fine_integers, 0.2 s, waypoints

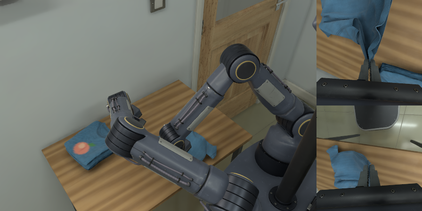R 338 92 150, 4 -26 -96, 1 97 -26, 4. L 595 93 150, 4 -27 -96, 0 96 -28, 4. Base. Camera -76 630 1105, 50 -52 -69, -73 -68 -2
33804,9227,15020,10,30733,-4090,352,59468,9275,14959,-106,30681,-4302,359,0,0,0

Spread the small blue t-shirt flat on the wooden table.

33992,7097,18931,-115,30395,-5177,397,60059,7016,18943,-96,30349,-5392,369,-3,-6,-4
